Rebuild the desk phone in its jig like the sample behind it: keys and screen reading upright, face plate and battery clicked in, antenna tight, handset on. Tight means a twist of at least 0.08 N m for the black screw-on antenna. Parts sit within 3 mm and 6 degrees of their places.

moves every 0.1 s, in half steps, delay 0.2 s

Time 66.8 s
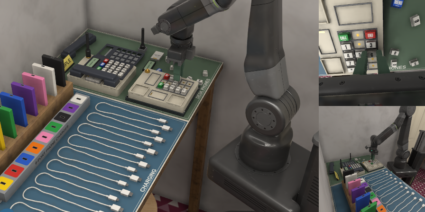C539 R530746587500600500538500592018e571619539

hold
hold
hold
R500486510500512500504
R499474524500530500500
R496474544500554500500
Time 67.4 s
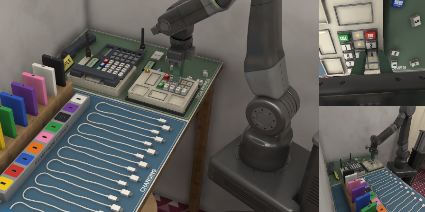C539 R530746588500600500539500592029e570619540

R495482558500574500500
R494492569500586500500
R494500573500590500500
R494520573500590500500
R494536566500584500500
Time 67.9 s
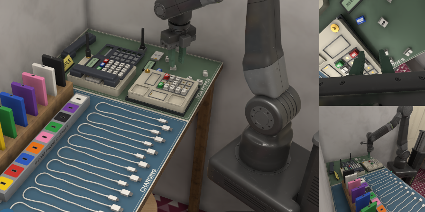C539 R528741602500600500585500552029e569620544

R496540549500562500500
R498534530500540500500
R500520513503520500500
hold
hold
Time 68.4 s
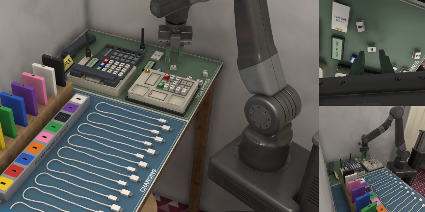C539 R527750616500600499600500496029e560626558

hold
R500510500
R500518500
R502522499
R502520499
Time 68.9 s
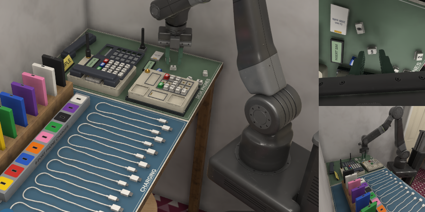C539 R527752616500600500600500495029e559627559

R502514499
R500504497
hold
R502498499500500500486
hold
